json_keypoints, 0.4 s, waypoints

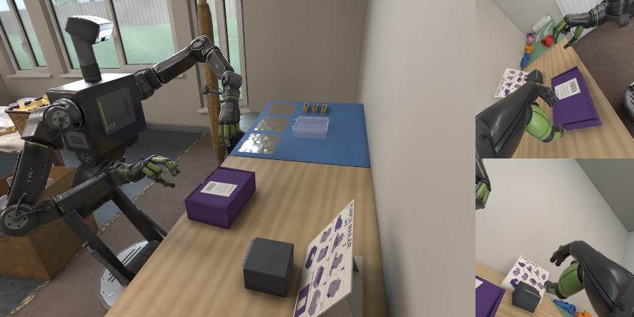R 445 -172 205, 91 -1 -41, 41 -1 91, 39, tips 15 20 124, 24 74 125, 7 74 125, -10 40 66, -21 40 59. L 498 114 217, 1 0 -100, -25 97 -1, 46, tips 15 -16 124, 24 -77 126, 6 -77 126, -10 -41 65, -22 -39 59. Base. Camera 971 -784 658, -39 80 -46, 91 40 -8
{"right": {"points": [335.8, -170.3, 253.5, 433.3, -171.5, 177.6, 457.5, -172.1, 231.8], "thumb": [14.9, 19.7, 124.5], "index": [23.9, 74.0, 125.5], "middle": [6.6, 74.1, 124.9], "ring": [-10.2, 40.1, 66.0], "little": [-21.1, 39.5, 59.2]}, "left": {"points": [497.6, 114.0, 336.7, 489.8, 145.6, 216.5, 506.5, 81.4, 216.9], "thumb": [14.6, -16.0, 123.9], "index": [24.1, -77.5, 125.6], "middle": [5.8, -77.1, 125.6], "ring": [-9.9, -40.8, 65.0], "little": [-21.6, -39.3, 58.8]}, "base": [0.0, 0.0, 0.000]}

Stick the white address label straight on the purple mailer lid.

{"right": {"points": [336.4, -171.3, 253.0, 434.0, -172.5, 177.2, 458.0, -173.2, 231.1], "thumb": [15.0, 19.6, 124.5], "index": [23.8, 74.1, 125.5], "middle": [6.5, 74.1, 124.9], "ring": [-10.3, 40.2, 65.5], "little": [-21.0, 39.7, 58.9]}, "left": {"points": [498.6, 111.4, 336.4, 490.7, 143.3, 216.4, 507.3, 79.7, 216.4], "thumb": [15.4, -16.4, 124.8], "index": [24.2, -76.5, 125.6], "middle": [6.1, -77.6, 126.3], "ring": [-9.9, -41.0, 65.1], "little": [-21.3, -39.5, 58.3]}, "base": [-0.1, 0.0, 0.000]}
